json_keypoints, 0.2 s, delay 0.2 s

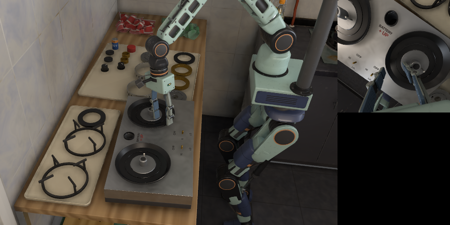R 436 295 911, -13 10 -99, 80 -58 -16, 59. Base. Camera 302 1352 1785, 8 -78 -62, -99 -14 5
{"arm": {"points": [451.0, 282.5, 1029.5, 404.7, 318.0, 917.5, 467.2, 272.2, 904.7]}, "base": [0.0, 0.0, 0.000]}

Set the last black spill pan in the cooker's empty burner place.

{"arm": {"points": [450.9, 281.5, 1045.5, 404.8, 316.9, 933.4, 467.2, 271.2, 920.8]}, "base": [-0.1, 0.0, 0.000]}
